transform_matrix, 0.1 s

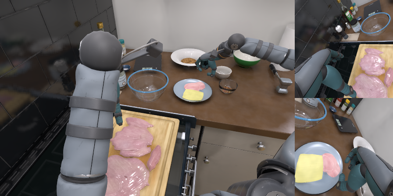R 593 -203 94, 2 0 -100, 99 12 2, 20, tips 17 22 106, 17 71 108, 6 43 74, -10 40 66, -21 39 59. L 406 317 279, 0 0 -100, -100 0 0, 96, tips 15 12 123, 21 -106 124, 4 -106 125, -13 -107 122, -28 -104 102. Camera 47 389 594, 69 -34 -64, -48 -87 -5
right matrix: -0.124 0.992 0.018 0.593 0.992 0.124 0.001 -0.203 -0.001 0.018 -1.000 0.094; gripper: 0.020; thumb: 0.017 0.022 0.106; index: 0.017 0.071 0.108; middle: 0.006 0.043 0.074; ring: -0.010 0.040 0.066; little: -0.021 0.039 0.059
left matrix: 0.001 -1.000 -0.003 0.406 -1.000 -0.001 0.000 0.317 0.000 0.003 -1.000 0.279; gripper: 0.096; thumb: 0.015 0.012 0.123; index: 0.021 -0.106 0.124; middle: 0.004 -0.106 0.125; ring: -0.013 -0.107 0.122; little: -0.028 -0.104 0.102

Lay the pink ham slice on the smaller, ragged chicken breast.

right matrix: -0.046 0.999 0.017 0.593 0.999 0.046 -0.001 -0.200 -0.002 0.017 -1.000 0.075; gripper: 0.017; thumb: 0.017 0.023 0.106; index: 0.017 0.070 0.108; middle: 0.006 0.044 0.074; ring: -0.011 0.040 0.066; little: -0.021 0.038 0.059
left matrix: 0.001 -1.000 -0.001 0.406 -1.000 -0.001 0.001 0.317 -0.001 0.001 -1.000 0.279
